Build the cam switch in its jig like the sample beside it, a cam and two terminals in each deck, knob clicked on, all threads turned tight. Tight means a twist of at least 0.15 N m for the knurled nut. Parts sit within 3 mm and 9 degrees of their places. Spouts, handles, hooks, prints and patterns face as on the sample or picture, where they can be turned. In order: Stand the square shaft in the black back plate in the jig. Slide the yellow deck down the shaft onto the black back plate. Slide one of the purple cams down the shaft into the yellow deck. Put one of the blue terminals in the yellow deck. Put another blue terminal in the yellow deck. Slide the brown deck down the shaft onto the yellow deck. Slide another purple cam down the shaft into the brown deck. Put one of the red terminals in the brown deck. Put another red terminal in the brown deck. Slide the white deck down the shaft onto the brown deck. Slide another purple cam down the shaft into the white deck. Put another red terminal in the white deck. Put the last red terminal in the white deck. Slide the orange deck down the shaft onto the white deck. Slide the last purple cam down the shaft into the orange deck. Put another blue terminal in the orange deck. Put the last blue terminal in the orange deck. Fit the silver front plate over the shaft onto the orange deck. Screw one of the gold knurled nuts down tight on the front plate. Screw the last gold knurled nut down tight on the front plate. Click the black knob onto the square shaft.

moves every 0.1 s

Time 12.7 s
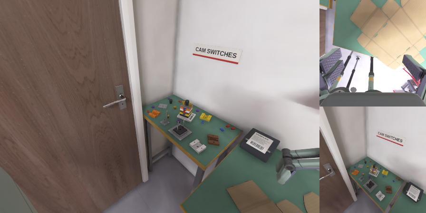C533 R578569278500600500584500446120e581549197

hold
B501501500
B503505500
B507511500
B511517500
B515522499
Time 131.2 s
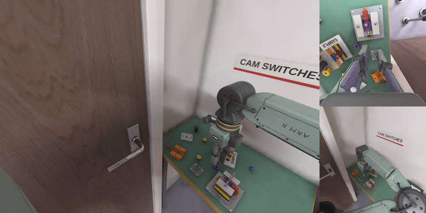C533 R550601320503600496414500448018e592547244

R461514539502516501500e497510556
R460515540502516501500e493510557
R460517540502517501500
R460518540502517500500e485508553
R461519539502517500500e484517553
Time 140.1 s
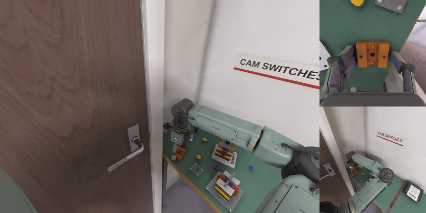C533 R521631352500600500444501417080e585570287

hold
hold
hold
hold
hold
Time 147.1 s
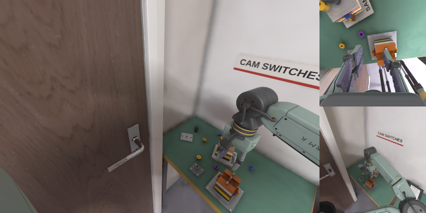C533 R561604321500600500556500417039e596559238

R500511513500462500500e502507512
R500511512500463500500e500499509
R500511511501464500500e501505509
R500513511501462500500
R501514510500463500500
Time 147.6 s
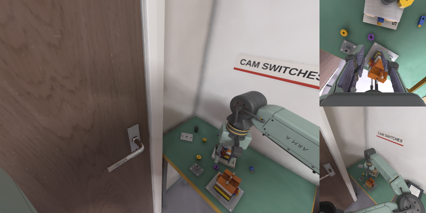C533 R561611327499600500596501471036e597563245

R500514510500463499500
R500516510500464499500
R500521509500471500500
R500526508500478500500
R500524504501488500500
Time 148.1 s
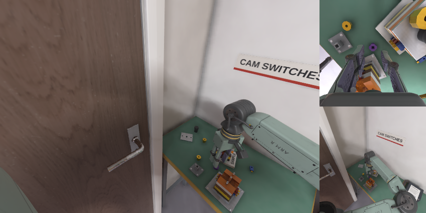C533 R562622332500600499597500523036e598572250

R500518501
R500510500
R500503500500500500500
hold
hold
R500506500
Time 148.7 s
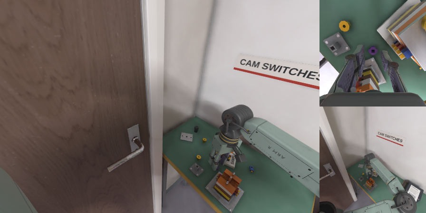C533 R562625332500600500597500525037e598575250

R500511500
R500512500500499500500
R500509500
R500505500
R500503499
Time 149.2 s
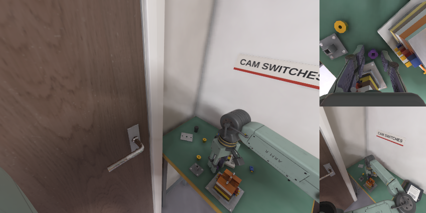C533 R562630332500600500597500525036e598578250

hold
hold
R500500500500500500479
hold
hold
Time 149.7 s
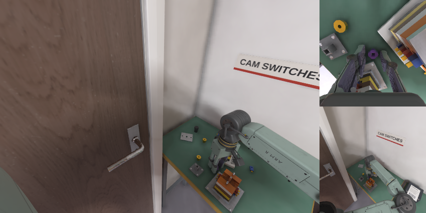C533 R562630332500600500597500525029e598578250

hold
hold
hold
hold
hold
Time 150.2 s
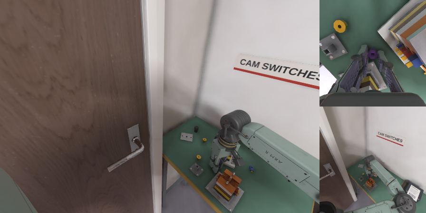C533 R562630332500600500597500525020e598578250

R500490500
R500480500500502500500
R500469498500510500500
R500464496500519500500
R501463492500527500500
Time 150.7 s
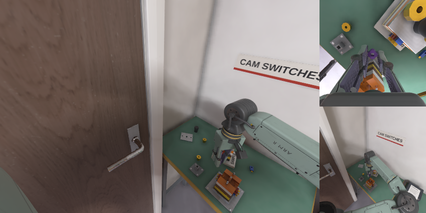C533 R561619331500600500599500512020e598571249

R500466487500532500500
R500471482500534500500
R500475477499535500500
R500482473499534501500
R499487470500532501500
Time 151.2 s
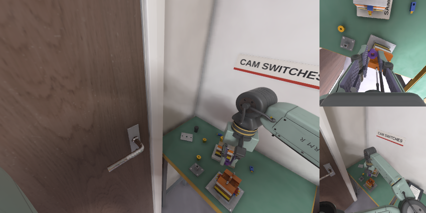C533 R561604319500600501585500448020e596560239

R499494471500528501500
R500501474499523500500
R500507481499515500500
R500509489500507500500
R500507495
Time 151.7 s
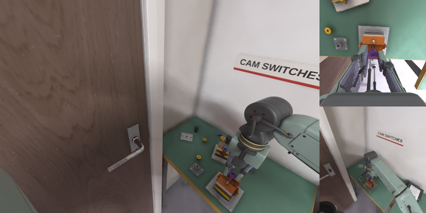C533 R561605309500600501567500425020e594558226

hold
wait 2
R500501501
R500502501
R500504500
R500505500
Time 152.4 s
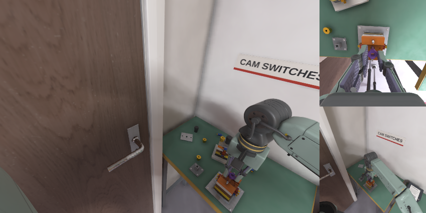C533 R561607309500600501567500426020e595559226

R500506500
R500506500
R500506500
R500505500
R500505500
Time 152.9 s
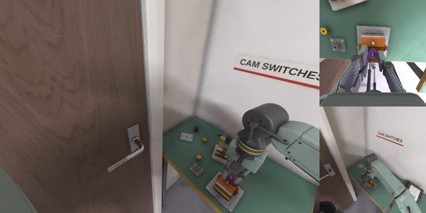C533 R561610309500600501567500426020e595560226

R500506500
R500506500
R500506500e499498500
R500504500e499498500
hold
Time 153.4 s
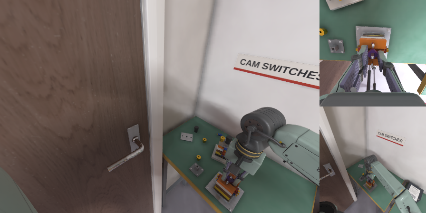C533 R561612309500600500567500426020e595561225

hold
hold
R500500500500501500510
R500500500500501500508
hold
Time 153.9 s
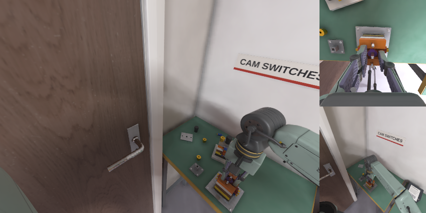C533 R561612309500600500566500425027e595561225

hold
hold
hold
R501489502
R502477506500502500500
R504468516500507500497
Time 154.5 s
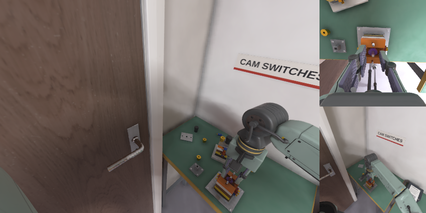C533 R562608310500600501566500424029e595559226

R508464526500512501500
R511469534500516501500
R512476538500518500500
R513484540500519500500
R513489542501519500500
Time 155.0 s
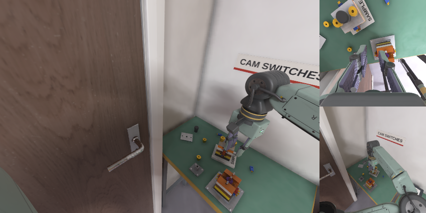C533 R567593327499600500542501409026e592548242

R514493543501519500500
R514496544501519499500
R514500543501519499500
R514503543502519499500
R514506544502520499500
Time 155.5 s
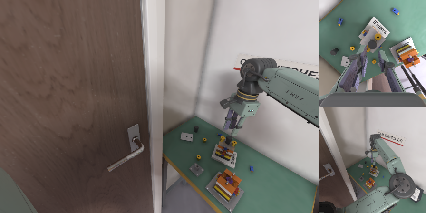C533 R574591350499600501509501400026e589545261

R514510544501520499500
R513514543501519499500
R514518541501519499500
R513523538502519499500
R512529537502519499500
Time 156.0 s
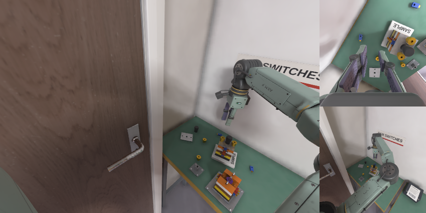C533 R581598372501600502474502403026e583550281

R510538532501516499500
R508545524501511499500
R505546513501506499500
R502543505
R500534500
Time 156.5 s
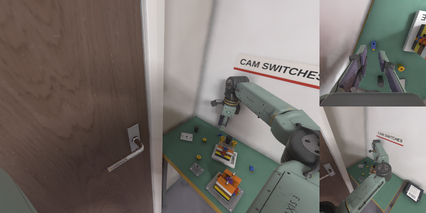C533 R584619382502600503457503410026e581561290

R500523500
R500511500
R500504500
hold
hold
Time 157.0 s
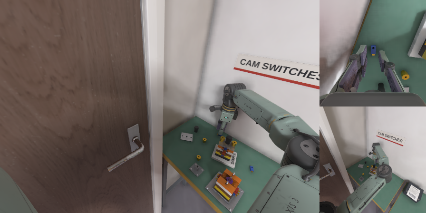C533 R584625382502600503457504410025e582563290

R500506499
R500511499
R500512500
R500509500
R499505500
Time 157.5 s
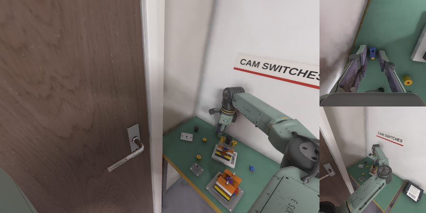C533 R584630382502600503457504410025e582565290

R500502500
hold
R500500500500499500483
hold
hold
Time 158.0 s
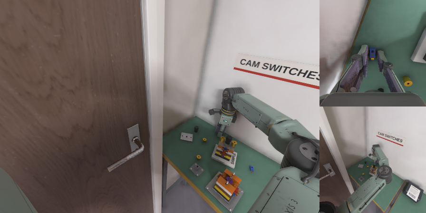C533 R584630382502600503458504409016e583566290

hold
hold
hold
R500500500500500500496
hold
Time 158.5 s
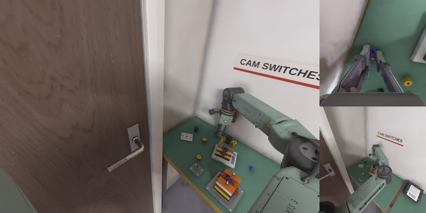C533 R584630382502600503458504409012e583566290

hold
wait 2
R500489500
R500475500
R499459498500501500500e495477498
R497451493499502501500
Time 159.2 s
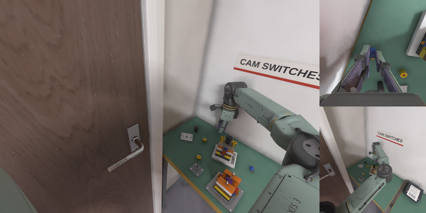C533 R584621382502600503458504409012e582561289

R493448483499504501500
R489452472499506500500
R485461462499508500500
R482468456499509501500e513485462
R480475451499510501500e514490458
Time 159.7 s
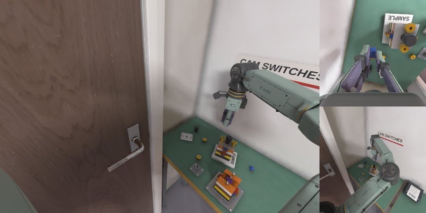C533 R579600369502600503449504414012e584547275

R480481448498510501500e514497458
R479488447498510502500e514502458
R478493446498510502500e511500456
R478499445499509501500e507497455
R478506445499509501500e505497454
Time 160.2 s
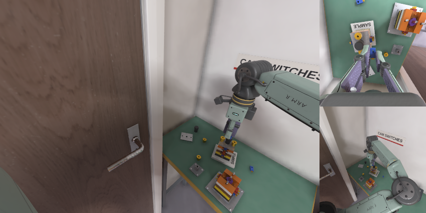C533 R568592342502600502435502424012e590545252

R479515448498510502500
R480523451498509502500
R484531461499507501500
R488534473499505501500
R493531485
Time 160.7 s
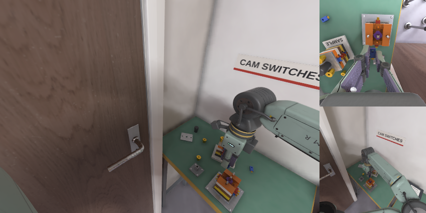C533 R558605317501600500424501435012e592548233

R497524493500501501500
R499512498
hold
hold
hold
R500501500
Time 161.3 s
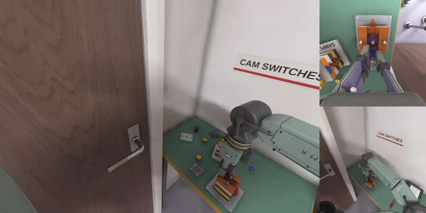C533 R557611315500600500423500436012e593551232

R500503500
R500505500
R500504501
R500503500
hold
